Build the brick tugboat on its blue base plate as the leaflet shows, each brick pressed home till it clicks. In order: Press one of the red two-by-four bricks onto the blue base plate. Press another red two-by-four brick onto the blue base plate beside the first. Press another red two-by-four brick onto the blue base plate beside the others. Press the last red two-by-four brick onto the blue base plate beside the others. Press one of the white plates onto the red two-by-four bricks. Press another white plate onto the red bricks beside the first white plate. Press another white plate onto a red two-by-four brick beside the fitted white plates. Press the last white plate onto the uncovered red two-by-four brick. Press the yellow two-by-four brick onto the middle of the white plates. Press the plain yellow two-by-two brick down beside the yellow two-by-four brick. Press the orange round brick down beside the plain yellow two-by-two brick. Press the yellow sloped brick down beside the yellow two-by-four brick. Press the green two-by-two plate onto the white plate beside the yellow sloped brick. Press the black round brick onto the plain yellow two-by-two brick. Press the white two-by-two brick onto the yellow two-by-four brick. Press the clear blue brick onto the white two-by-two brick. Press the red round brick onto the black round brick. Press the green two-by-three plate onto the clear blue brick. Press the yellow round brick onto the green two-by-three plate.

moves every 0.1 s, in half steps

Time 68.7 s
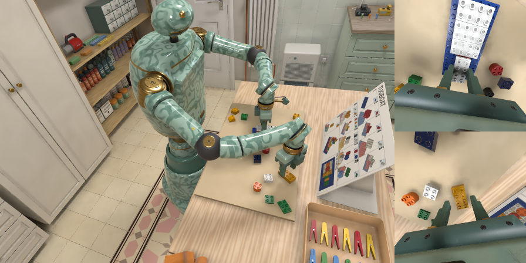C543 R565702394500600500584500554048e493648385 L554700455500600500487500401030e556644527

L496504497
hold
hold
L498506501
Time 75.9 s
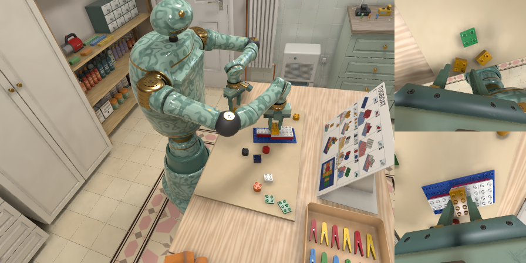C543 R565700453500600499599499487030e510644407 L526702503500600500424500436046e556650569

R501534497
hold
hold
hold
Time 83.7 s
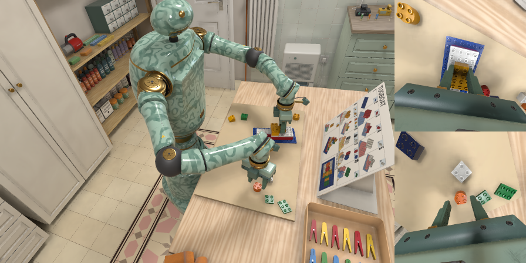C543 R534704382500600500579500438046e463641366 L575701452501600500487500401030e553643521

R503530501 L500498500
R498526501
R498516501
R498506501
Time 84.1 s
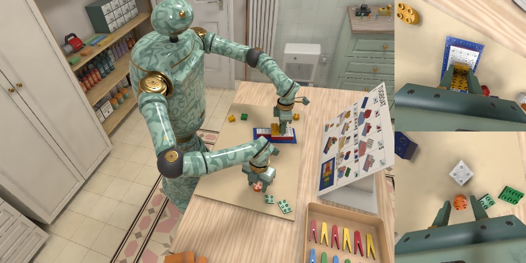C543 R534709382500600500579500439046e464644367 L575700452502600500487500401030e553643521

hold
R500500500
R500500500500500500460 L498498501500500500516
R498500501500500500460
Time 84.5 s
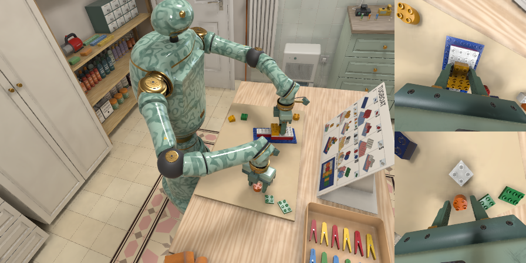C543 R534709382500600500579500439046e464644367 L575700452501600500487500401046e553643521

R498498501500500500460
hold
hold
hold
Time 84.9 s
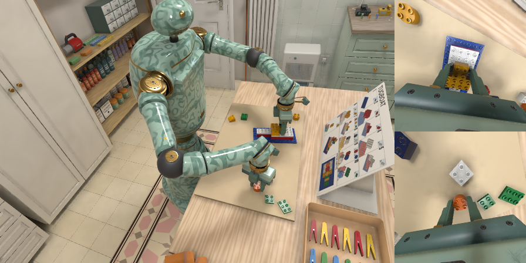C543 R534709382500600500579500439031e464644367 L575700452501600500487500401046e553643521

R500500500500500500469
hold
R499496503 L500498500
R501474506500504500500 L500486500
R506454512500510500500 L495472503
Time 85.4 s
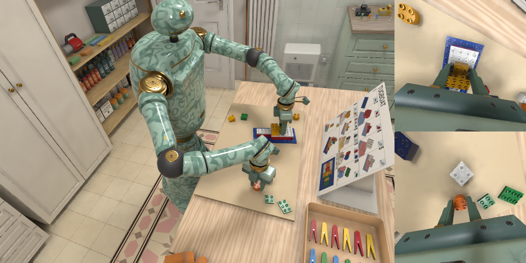C543 R534707383500600500578500437029e464643366 L575699452501600500487500401046e553642521

R525450539500520500500 L477462516500496500500
R543460565500530500500 L455464530500492500500
R555472580500534500500 L438482546500490500500
R557482583500536500500 L425500555501488502500
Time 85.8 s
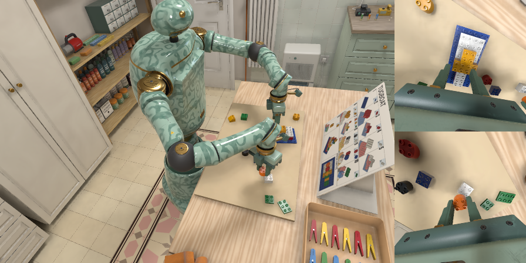C543 R541699393500600500566500425029e475639370 L568693456502600499491500400046e557639530

R557486583500536500500 L417510557501486502500
R557488583500534500500 L414512556501486502500
R558488585502534499500 L414512556501486502500
R558488585502534499500 L417512557502486504500
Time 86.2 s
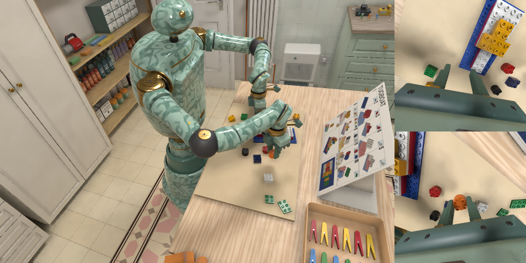C543 R556695414500600500541500409029e491637380 L548695470502600499502499400046e560639541

R556488586500534500500 L415514558502486504500
R557486583499534498500 L415514558501486502500
R557488583501534497500 L419514556501486502500
R557490583501534497500 L423514551501488502500
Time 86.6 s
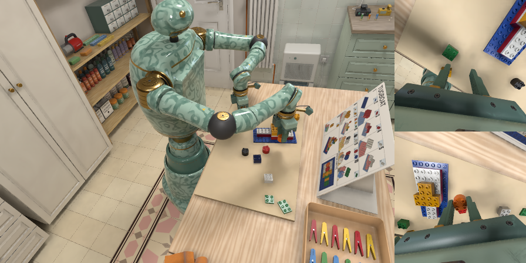C543 R567693430499600499518500402029e506634397 L531698481502600500512499401046e561638546

R556492581502534499500 L441518538501490502500
R552496579502534499500 L461520525501492502500e497520504
R540506560499526498500 L480512513
R527516538499518498500
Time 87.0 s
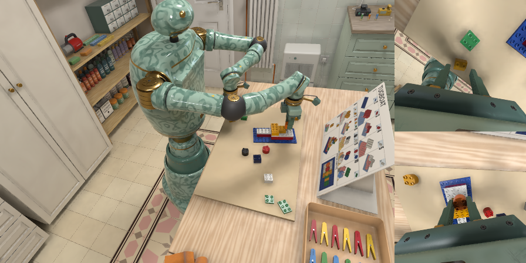C543 R580693449499600500491499400029e516633416 L520702488501600500519500402046e560641547

R511512517 L497500499
R502504504
hold
R499500498500502500500
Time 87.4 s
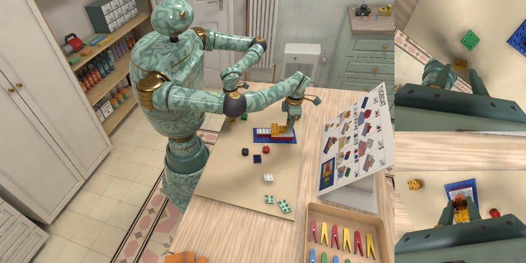C543 R581694451500600500487500401029e516634419 L520702488501600500519500402046e560641547

hold
hold
R501502497
R503504494498500501500
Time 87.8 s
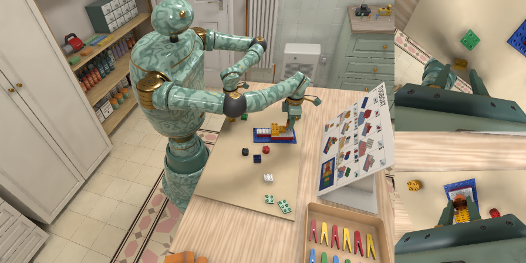C543 R582695451500600500486500401029e516634419 L520702488501600500519500402046e560641547

R503506496
R500508500
R498514501
R497522499
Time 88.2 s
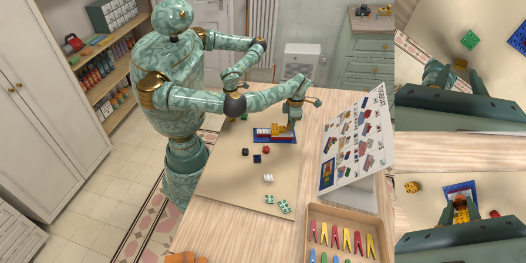C543 R582697450499600499486499401029e517635421 L520702488501600500519500402046e560641547

R497520499
R498512501
R498504501
hold
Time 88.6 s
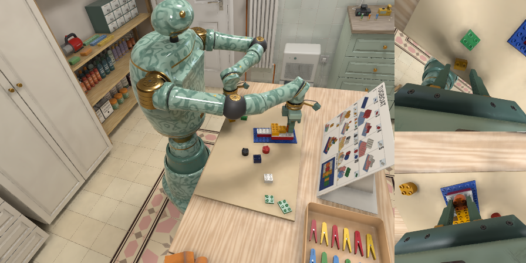C543 R582700450500600499486499401029e516637421 L520702488501600500519500402046e560641547

R498502501
hold
R498506501
R498512501
R497520499
R499528498
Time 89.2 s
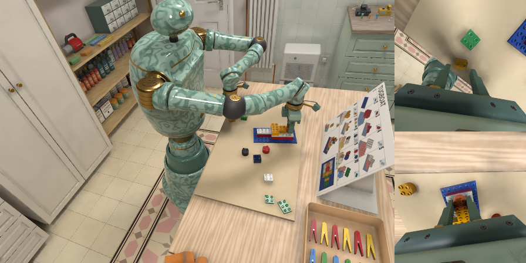C543 R582701450500600499486499401029e516637421 L520702488501600500519500402046e560641547

R499526498
hold
hold
R500512500 L503516501
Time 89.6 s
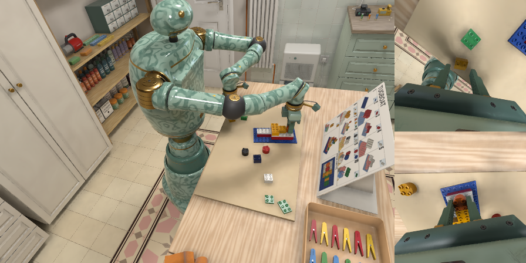C543 R582701450500600499486499401029e516638421 L520702488501600500518500402046e560641547

R500502500 L503530501500498500500
R500498500 L502532499
L500528500
R498498501500502500500 L498518501
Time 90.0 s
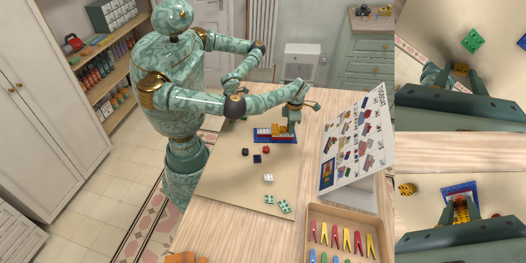C543 R582701450500600499486499401029e516638421 L520709488501600500519500402046e559647548

L500506500
hold
hold
R498498501500500500516 L497500499500500500460
L497500499500500500460
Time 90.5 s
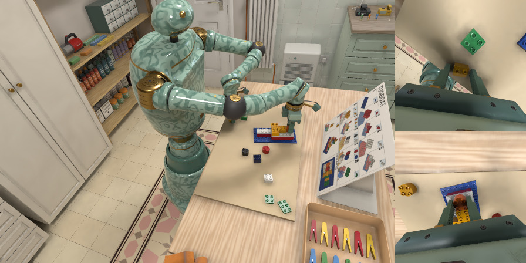C543 R582701450500600499485499401031e516637421 L520710488501600500519500402046e559647548

L498500501500500500460
L500500500500500500490
R500498500 L500496500500500500490
R500486500 L504480495500502500490
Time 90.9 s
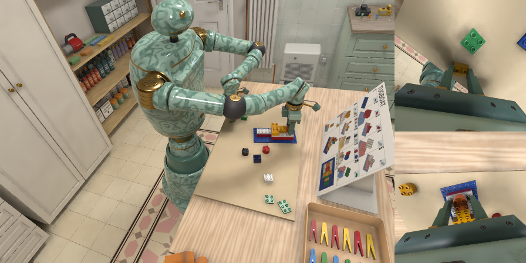C543 R582701450500600499485499401045e516637421 L520709488501600500519500402030e559647548

R497472495 L511464490500504500500
R487462475 L529458474500508500500
R475460452500500500503 L549460456500512500500
R465478428 L560470446500514500500e501488481
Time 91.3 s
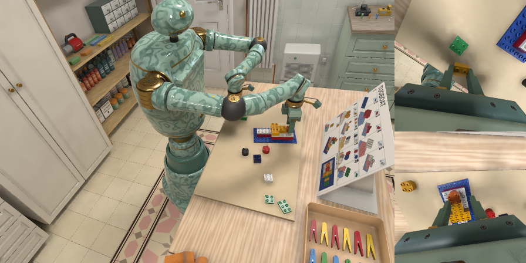C543 R579694445500600499486499401048e514634413 L527701482500600500513500401030e560640545

R457498414 L564478442500516500500e499498476
R455508409 L564484442500516500500
R454508407500502500500 L564484442499516498500
R454508407 L564484442499514498500
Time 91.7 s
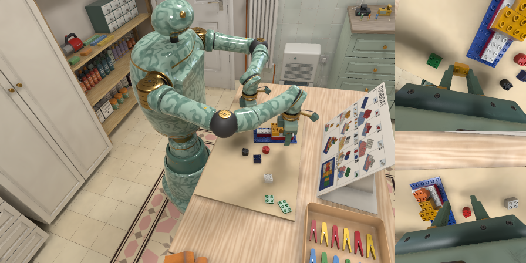C543 R570694425500600499485499401048e504634394 L541697470500600501501501400030e559640539

R456508410 L563482443499514498500
R456510410 L562484445499516498500
R456510410 L559490449498514496500
R455508409501502502500 L547500460498510496500
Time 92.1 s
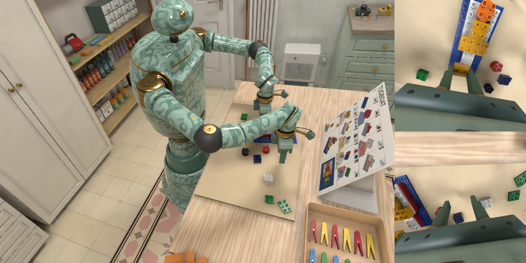C543 R560696405500600499485499401048e492636380 L555694457500600501490501401030e557639529

R453508410 L527508474499508498500
R454508411 L512506489
R456506410
R456508412499502498500 L500500500
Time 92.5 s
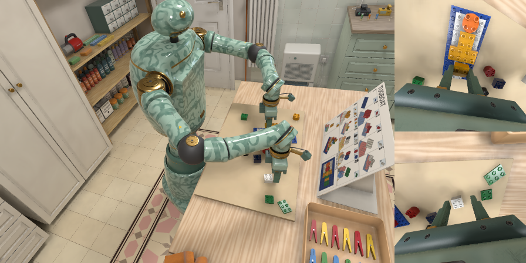C543 R550698385500600500484500401048e479636372 L559695454500600500486501401030e556640526

R458512416
R469516437
R480518461
R491510482
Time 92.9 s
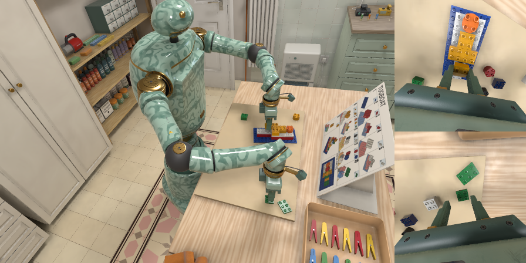C543 R543701371500600500483500401048e471638368 L559695454501600500486501401030e556640526

hold
hold
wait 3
R499500503
hold
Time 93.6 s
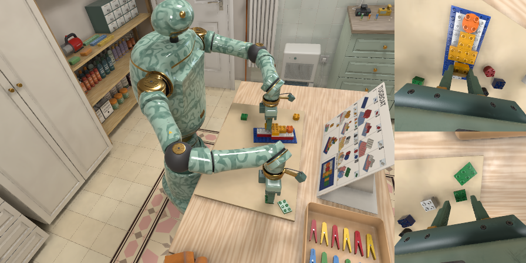C543 R543702370500600500483500401048e471638368 L559695454501600500486501401030e556640526

hold
hold
L496502502
L495506503499498498500
L497506504
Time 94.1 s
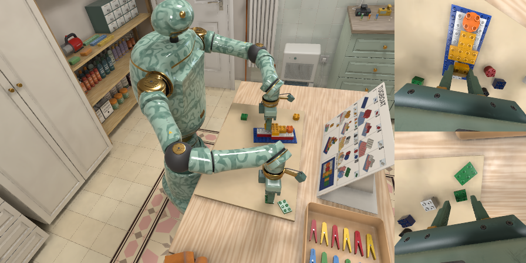C543 R543702370500600500483500401048e471638368 L559696454501600500487500401030e556640526

L499508503
L498516501
L500522500
L500518500
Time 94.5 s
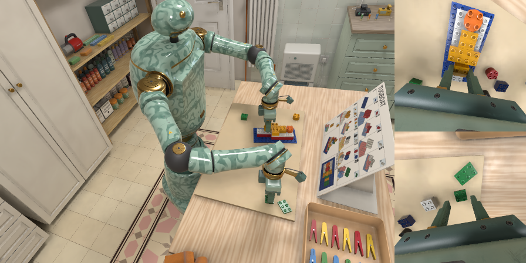C543 R543702370500600500483500401048e471638368 L559699454501600500487500401030e555643526

L501510502
L501504502
L500502500
hold
L499502498
L499506498
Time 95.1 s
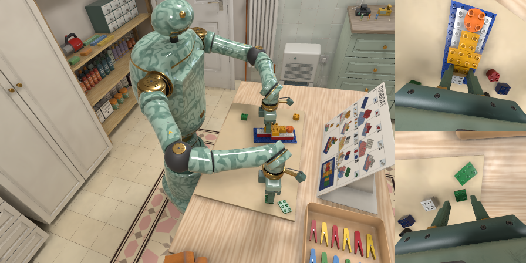C543 R543702370500600500483500401048e471638368 L559701454501600500487501401030e555644526

L500512500
L500520500
L500528500
L500526500
